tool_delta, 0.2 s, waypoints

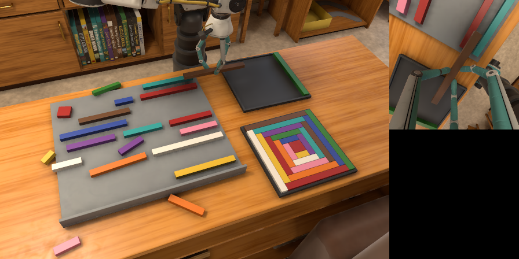R 93 708 843, -1 100 0, -32 0 95, 28, tips 0 -17 200, 19 12 200, -20 11 199. Base. Camera 776, 3 78 63, 100 -4 0

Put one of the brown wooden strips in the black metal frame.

R431522500500499501485t500509497i499493499m502493499 B500500500
